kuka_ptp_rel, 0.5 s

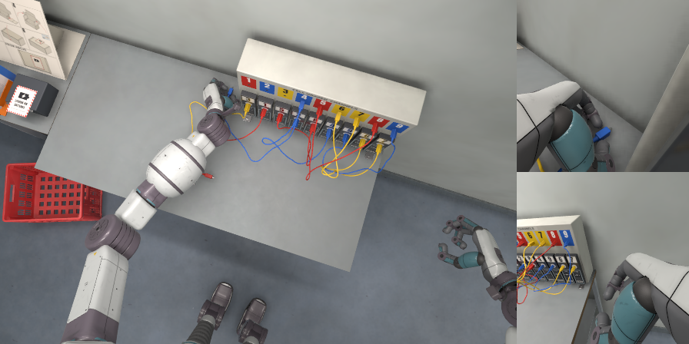R joints 39 71 -35 97 99 -49 19, 651 -403 263, -9 59 -80, 100 5 -7, 13, tips 24 35 133, 26 82 135, 9 55 93. L joints 39 29 -35 68 -3 -53 112, 865 373 0, 55 -24 -80, -40 -92 -1, 13, tips 25 -35 133, 26 -82 135, 9 -54 93. Torso joints 567. Base. Camera 463 57 1286, 14 7 -99, 43 -90 -1

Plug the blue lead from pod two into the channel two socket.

R: PTP_REL {A1 0.12, A2 -0.07, A3 0.00, A4 -0.04, A5 -0.07, A6 -0.08, A7 0.05}
R: GRIP(13.1)
L: PTP_REL {A1 0.00, A2 -0.19, A3 0.03, A4 -0.48, A5 -0.22, A6 0.40, A7 0.10}
L: GRIP(13.3)
L: SET_thumb({thumb_x -1.2, thumb_y 0.0, thumb_z 0.7})
